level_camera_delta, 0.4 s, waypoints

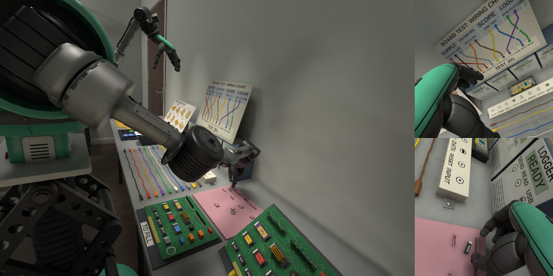R 148 434 732, 1 100 -1, -12 1 99, 16, tips 15 25 124, 15 68 125, 6 44 74, -9 40 66, -21 39 59. L -191 -20 930, 0 100 0, -82 -1 -57, 96, tips 15 12 123, 21 -106 124, 4 -106 125, -13 -107 122, -28 -104 102. Base. Camera 478, 3 31 95, 100 -9 0

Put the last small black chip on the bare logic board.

R496531497500499500501t500500500i500500500m500500499r500500500l500500500 L500500500 B500500500
